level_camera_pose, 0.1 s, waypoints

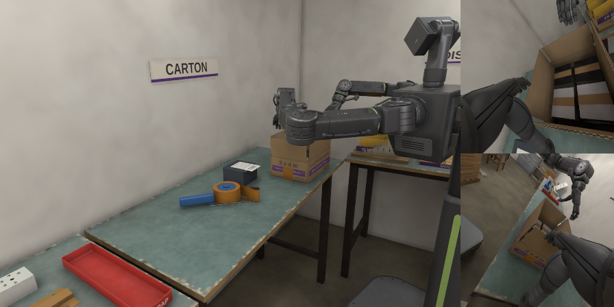R 519 337 1494, 0 100 0, -75 0 -67, 81, tips 13 -31 89, 17 110 89, 3 111 91, -11 111 88, -26 105 71. L 226 321 1271, 0 100 0, -2 0 -100, 81, tips 13 31 89, 18 -110 90, 3 -111 90, -11 -111 87, -26 -105 70. Base. Camera 531, -1 30 95, 100 4 0
R630584623500600500425500433081t500500500i500500500m500500500r500500500l500500500 L557580568500600500498500400081t500500500i500500500m500500500r500500500l500500500 B500500500

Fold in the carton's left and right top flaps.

R630584624499600501425500433081l500500499 L551581558500600500480500402081t500500499i500501500l500499499
